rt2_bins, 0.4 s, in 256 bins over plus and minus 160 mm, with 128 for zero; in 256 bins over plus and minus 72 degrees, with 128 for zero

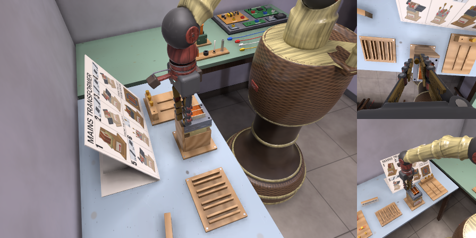R 574 248 182, 0 -1 -100, 22 -98 1, 21. Base. Camera 669 705 680, -11 -67 -73, -97 22 -6

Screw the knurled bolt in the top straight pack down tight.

0 128 128 130 128 128 128 241 128 128 128
